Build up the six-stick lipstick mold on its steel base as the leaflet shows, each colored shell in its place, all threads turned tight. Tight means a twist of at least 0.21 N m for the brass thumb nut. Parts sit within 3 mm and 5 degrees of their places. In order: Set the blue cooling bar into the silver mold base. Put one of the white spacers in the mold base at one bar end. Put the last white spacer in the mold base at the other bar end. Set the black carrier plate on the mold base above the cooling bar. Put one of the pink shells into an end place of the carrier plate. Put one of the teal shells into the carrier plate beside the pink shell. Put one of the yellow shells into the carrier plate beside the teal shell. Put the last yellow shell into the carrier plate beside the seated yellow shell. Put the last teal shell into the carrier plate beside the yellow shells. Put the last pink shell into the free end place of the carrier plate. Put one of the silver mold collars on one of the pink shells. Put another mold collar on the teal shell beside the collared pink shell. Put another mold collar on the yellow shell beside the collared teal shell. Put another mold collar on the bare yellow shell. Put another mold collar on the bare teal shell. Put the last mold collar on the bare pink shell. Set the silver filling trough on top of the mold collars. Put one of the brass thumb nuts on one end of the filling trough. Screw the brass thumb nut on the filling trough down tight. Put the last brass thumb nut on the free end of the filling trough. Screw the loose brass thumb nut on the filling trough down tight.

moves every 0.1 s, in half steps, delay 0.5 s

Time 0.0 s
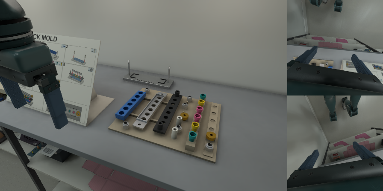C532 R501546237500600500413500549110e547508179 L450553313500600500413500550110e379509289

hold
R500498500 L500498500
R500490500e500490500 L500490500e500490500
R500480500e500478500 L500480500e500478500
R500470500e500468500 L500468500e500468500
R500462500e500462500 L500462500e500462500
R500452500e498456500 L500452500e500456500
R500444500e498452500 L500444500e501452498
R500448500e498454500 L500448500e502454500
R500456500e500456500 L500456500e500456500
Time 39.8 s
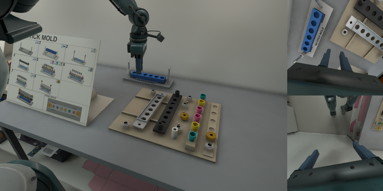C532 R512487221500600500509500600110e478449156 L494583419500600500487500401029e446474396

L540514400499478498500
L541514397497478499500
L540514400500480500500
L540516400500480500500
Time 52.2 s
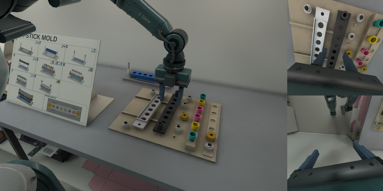C532 R511487221500600500509500600110e478450156 L521593379500600499591500459051e463494399

L500512500
hold
hold
L500500500500500500477
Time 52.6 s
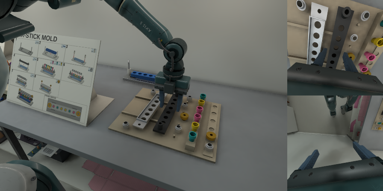C532 R511487221500600500509500600110e478450156 L521601379500600499591500459051e465499399

hold
hold
hold
hold
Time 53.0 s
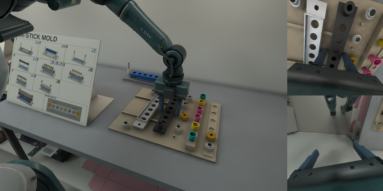C532 R511487221500600500509500600110e478450156 L521604379500600499591500459051e466502398

hold
hold
hold
hold
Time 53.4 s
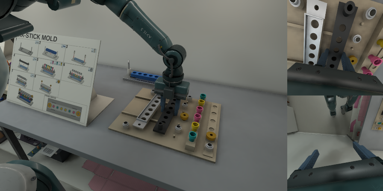C532 R511487221500600500509500600110e478450156 L521604379500600499591500459039e466502398

L500494500
L499486503
L496468509500506500500
L489456517500514500500
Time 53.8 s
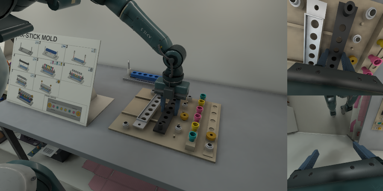C532 R511487221500600500509500600110e478450156 L521604379500600499591500459039e466502398

L481454533500524500500
L473462544500530500500
L468472551498534501500
L469478553500536500500e472464499
